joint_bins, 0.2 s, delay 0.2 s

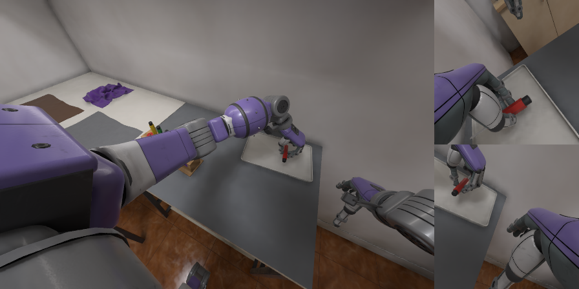R joints 77 55 -69 129 -147 82 -109, 458 -158 915, 0 0 -100, 100 0 0, 96, tips 15 -12 123, 21 106 124, 4 106 125, -13 107 122. L joints 80 12 -47 56 71 -69 -55, 608 17 858, 5 1 -100, -21 98 0, 12, tips 15 -32 124, 24 -59 126, 6 -59 125, -10 -43 56. Torso joints 446. Base. Head 34 49. Camera 145 44 1328, 54 37 -75, 57 -82 0

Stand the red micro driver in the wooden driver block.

128 128 128 128 128 128 128 255 128 128 128 128 128 128 128 128 128 128 128 128 120 148 143 158 139 121 148 0 128 128 128 128 128 128 128 128 128 128 128 128 128 128 128 128 128 128
